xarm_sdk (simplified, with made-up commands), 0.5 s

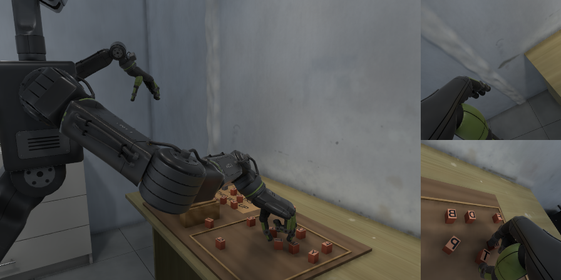R 515 -373 43, 5 -2 -100, 77 -63 5, 19, tips 15 23 124, 15 72 126, 6 43 74, -10 40 66, -21 39 59. L 462 419 354, -1 0 -100, -100 -9 1, 96, tips 15 12 123, 21 -106 124, 4 -106 125, -13 -107 122, -28 -104 102. Base. Camera -33 -952 462, 50 84 -20, 86 -52 -1
right.set_servo_cartesian([515.3, -373.5, 43.2, 177.1, -0.8, 50.6])
right.set_gripper_position(172)
right.move_thumb(15.3, 22.9, 124.1)
right.move_index(15.4, 71.6, 125.7)
right.move_middle(6.1, 43.0, 73.6)
right.move_ring(-10.0, 39.9, 66.3)
right.move_little(-21.2, 38.8, 59.4)
left.set_servo_cartesian([461.7, 418.9, 354.3, 179.6, 0.2, -84.6])
left.set_gripper_position(850)
left.move_thumb(15.1, 12.0, 123.1)
left.move_index(21.1, -105.7, 124.2)
left.move_middle(4.0, -106.2, 125.3)
left.move_ring(-12.5, -106.9, 121.5)
left.move_little(-28.1, -104.4, 102.2)
base.move(0.0, 0.0, 0.0)

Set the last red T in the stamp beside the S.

right.set_servo_cartesian([515.2, -371.8, 32.4, 177.1, -0.9, 50.7])
right.set_gripper_position(82)
right.move_thumb(15.5, 29.6, 124.1)
right.move_index(15.6, 63.5, 125.1)
right.move_middle(6.0, 43.1, 73.8)
right.move_ring(-9.6, 40.0, 66.1)
right.move_little(-20.9, 38.8, 59.5)
left.set_servo_cartesian([461.7, 418.9, 354.3, 179.6, 0.1, -84.6])
